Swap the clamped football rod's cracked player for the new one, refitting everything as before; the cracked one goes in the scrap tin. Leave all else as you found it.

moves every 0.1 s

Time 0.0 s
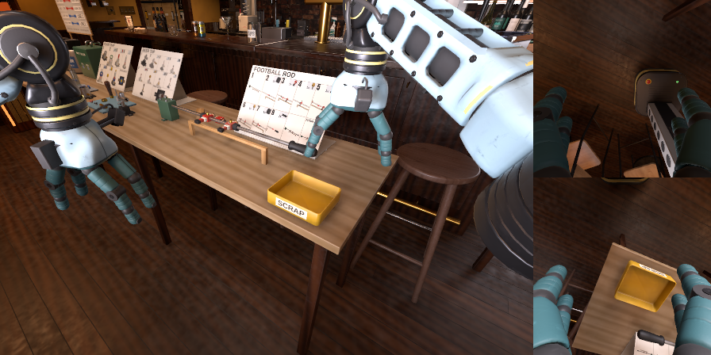C535 R540553348500600500403500524112t519434631i519566631m481566631r481434631e558528280 L440564325500600500597500477112t519566631i519434631m481434631r481566631e390544279 E514535

R501500497 L501499499
R501499497e499500500 L501498499
R501495497e499496500 L501495498e500495501
R501490498e499491500 L501489498e500490500
R501484498e499485501 L501483498e500484500
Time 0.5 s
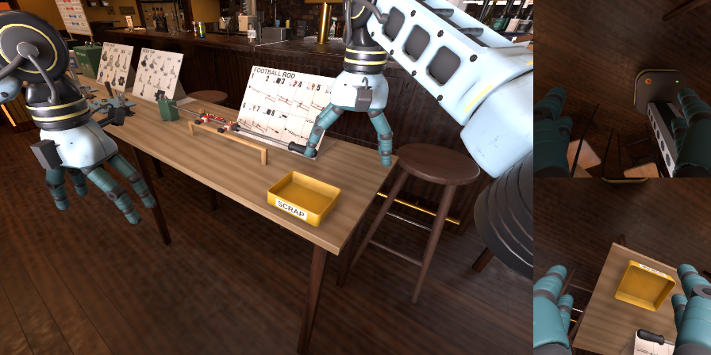C535 R540553348500600500403500524112t519434631i519566631m481566631r481434631e558528280 L440564325500600500597500476112t519566631i519434631m481434631r481566631e390544279 E514535

R501478497e499479501 L500477499e500478500
R501473497e492476500 L500472499e501474501
R501468498e483475499 L501467499e502471502
R501466498e484474499 L501466498e502469502
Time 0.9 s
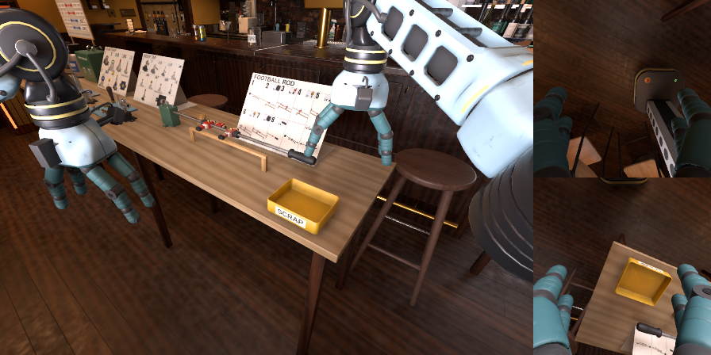C535 R540553348500600500403500524112t519434631i519566631m481566631r481434631e556528279 L440563325500600500597500476112t519566631i519434631m481434631r481566631e390543279 E514535

R501466498e489473499 L501467498e501469501
R501469497e497472500 L501469499e501470501
R501470497e499471500 L501469499e501470501
R501470498e500471500 L501469499e501470501
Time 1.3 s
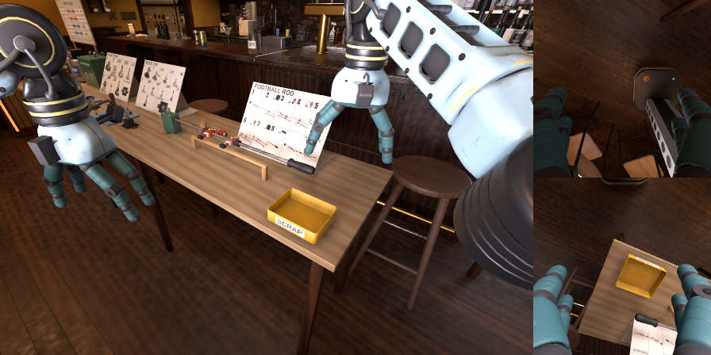C535 R540552348500600500403500524112t519434631i519566631m481566631r481434631e553528279 L440563325500600500597499476112t519566631i519434631m481434631r481566631e391543279 E514535

R501470498e500471500 L501469499e500470500
R501470498e500472500 L501470498e500470500
R501471497e501472500 L501470498e500470500
R501471497e501472500 L501470498e500470500
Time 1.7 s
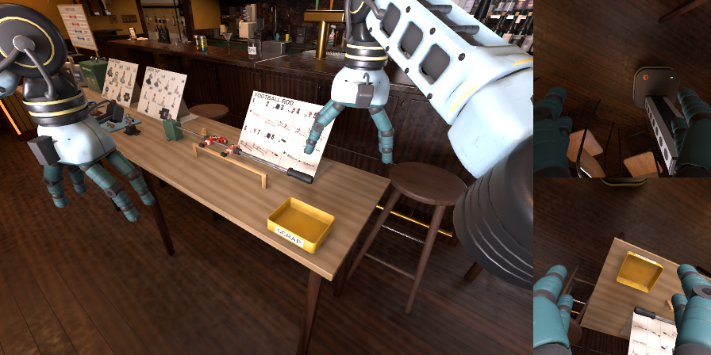C535 R540552348500600500403500524112t519434631i519566631m481566631r481434631e553528279 L440563325500600500597500476112t519566631i519434631m481434631r481566631e391543279 E514535

R501469497e499471500 L501468499e501470501
R501470498e499471500 L501469499e501470501
R501470498e500471500 L501470499e500470500
R501471498e501472500 L501470498e500470500
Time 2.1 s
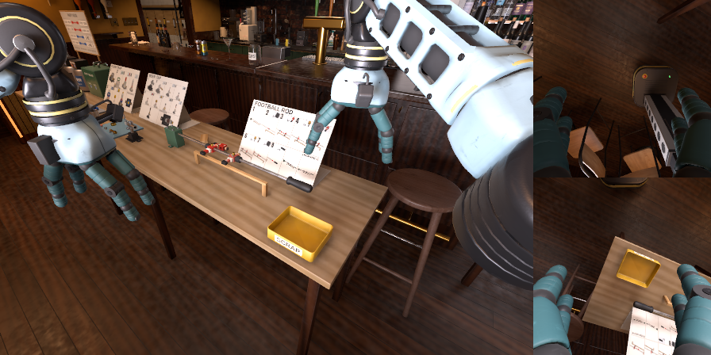C535 R540552348500600500403500524112t519434631i519566631m481566631r481434631e553528279 L440563325500600500597499476112t519566631i519434631m481434631r481566631e391543279 E514535

R501470497e501471500 L501470498e500470500
R501470497e500471500 L501469498e501470501
R501470497e500471500 L501470498e501470501
R501471497e501472500 L501470499e500470501
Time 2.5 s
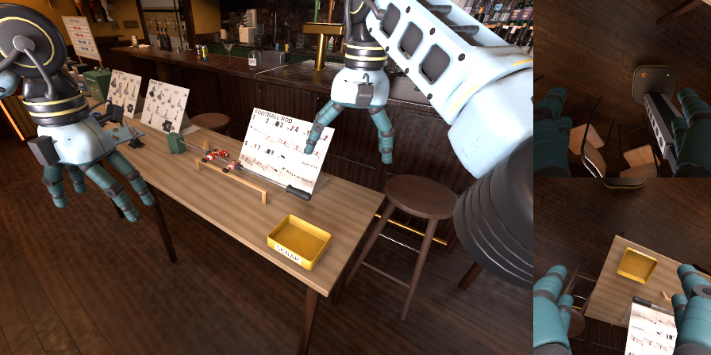C535 R540552348500600500403500524112t519434631i519566631m481566631r481434631e553528279 L440563325500600500597500476112t519566631i519434631m481434631r481566631e391543279 E514535

R501472497e503472501 L501471499e500471500
R502475497e510471501 L501474499e500472500
R502479497e515473502 L501478498e499475499
R502485497e512480501 L501484498e499482499
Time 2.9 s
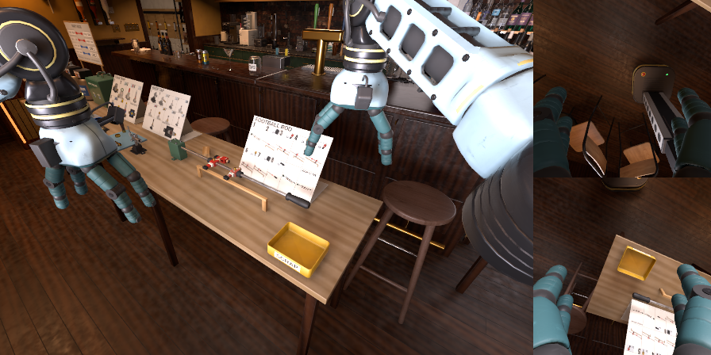C535 R540553348501600500403501524112t519434631i519566631m481566631r481434631e556528279 L440564325501600500597499476112t519566631i519434631m481434631r481566631e390543279 E514535

R501491497e506489501 L501490498
Re501496501
hold
R501499497
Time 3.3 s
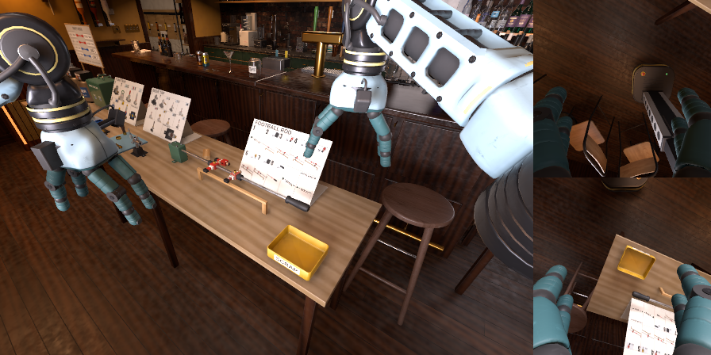C535 R540553348501600500403501524112t519434631i519566631m481566631r481434631e558528280 L440564325500600500597500476112t519566631i519434631m481434631r481566631e390544278 E514535

hold
hold
hold
hold
R499501498501498502500
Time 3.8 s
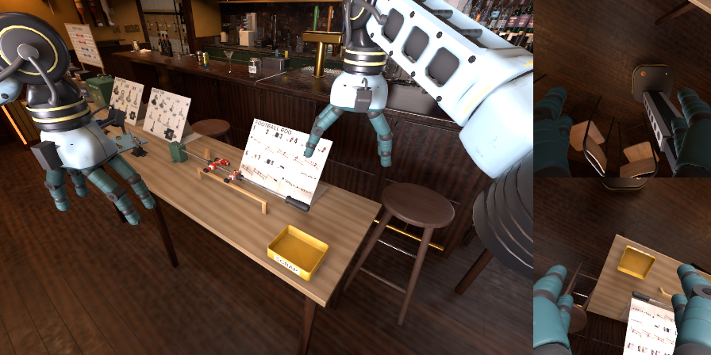C535 R540553348500600500403500524112t519434631i519566631m481566631r481434631e558528280 L440564325500600500597500476112t519566631i519434631m481434631r481566631e390544278 E514535

R494503501502493505500
R488505504504487509500
R480506508506480514500
R471507511509473518500
